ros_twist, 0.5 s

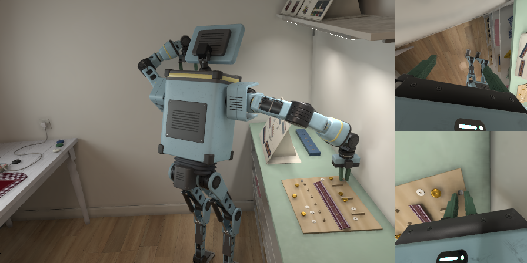R 121 -717 827, 0 1 -100, 52 -86 -1, 16. L 379 338 1249, 0 0 -100, 0 -100 0, 110. Base. Camera -1318 -943 1670, 74 55 -37, 56 -82 -10

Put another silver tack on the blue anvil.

right_twist: {linear: {x: 0.000, y: 0.001, z: 0.000}, angular: {x: 0.00, y: 0.00, z: 0.00}}
right_gripper: {position: 0.000}
left_twist: {linear: {x: 0.000, y: 0.000, z: 0.000}, angular: {x: 0.00, y: 0.00, z: 0.00}}
left_gripper: {position: 0.110}
cmd_vel: {linear: {x: 0.000, y: 0.000}, angular: {z: 0.000}}
